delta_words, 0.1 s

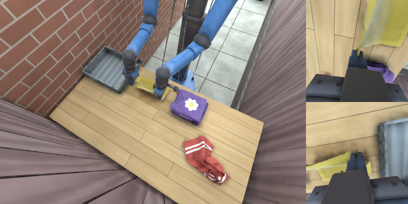R -172 830 525, -9 98 -15, -87 0 49, 4. L 20 829 413, -5 99 -9, 49 11 86, 3. Base. Camera 977, -3 91 41, 100 3 0

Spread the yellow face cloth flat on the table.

R down 2 tipaway 0 close 4 L down 2 away 1 tipaway 0 close 2 B500500500
